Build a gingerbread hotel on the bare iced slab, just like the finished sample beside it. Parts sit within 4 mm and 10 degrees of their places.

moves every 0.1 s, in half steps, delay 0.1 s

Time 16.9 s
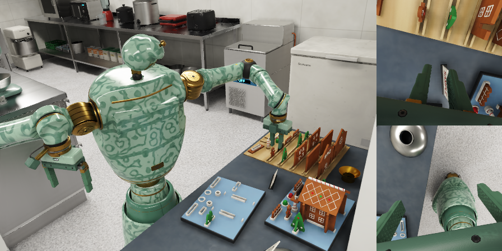C528 R403641430500600500404500529110e336605449 L584687540500600500576500434025e561618607

L552532554
L529542531
L513536514
hold
L500502502
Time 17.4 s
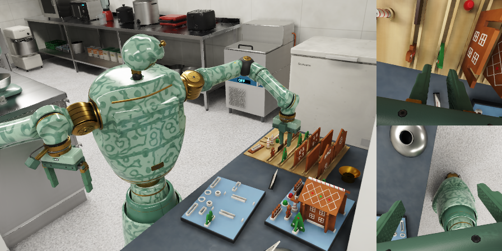C528 R403641430500600500404500529110e336605449 L596694551500600500575500434025e559617610

hold
hold
L500512498500502500500
L500524498
L500532498
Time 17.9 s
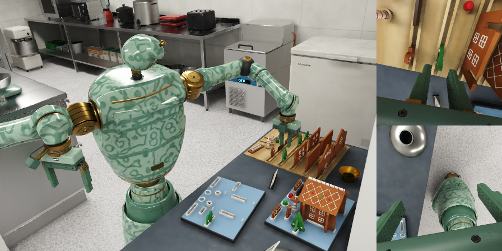C528 R403641430500600500404500529110e336605449 L596696552501600500575500433025e560617610

L500532500
L500526500
L500518500
L500510500
hold
